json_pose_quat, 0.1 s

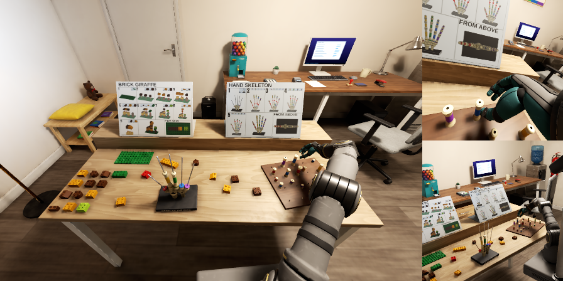R 587 -344 856, 27 43 -86, 85 -53 0, 26, tips 13 20 104, 20 59 105, 5 59 105. Base. Camera 26 151 1415, 78 -6 -62, -7 -100 0
{"arm": {"position": [0.587, -0.344, 0.856], "rotation": [0.128, -0.843, -0.469, -0.231], "gripper": 0.026, "thumb": [0.013, 0.020, 0.104], "index": [0.020, 0.059, 0.105], "middle": [0.005, 0.059, 0.105]}, "base": [0.000, 0.000, 0.000]}

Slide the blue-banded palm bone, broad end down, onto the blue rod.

{"arm": {"position": [0.588, -0.344, 0.854], "rotation": [0.131, -0.842, -0.468, -0.235], "middle": [0.005, 0.058, 0.105]}}
